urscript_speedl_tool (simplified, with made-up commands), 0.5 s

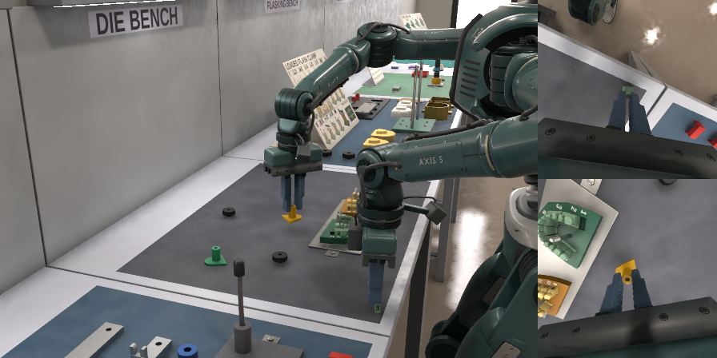R 45 436 1099, -1 100 0, -92 -1 -40, 15. L 161 460 783, 0 100 0, -15 0 -99, 7. Base. Camera 1355, 0 33 95, 100 1 0

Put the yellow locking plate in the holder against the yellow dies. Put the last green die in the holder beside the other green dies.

right: speedl(in_tool([-0.040, -0.245, -0.089, 0.00, -0.02, 1.17]), a=5)
right: rq_move(255)
left: speedl(in_tool([0.000, 0.000, 0.000, 0.00, 0.00, 0.00]), a=5)
left: rq_move(255)
set_base([0.000, 0.000, 0.000])
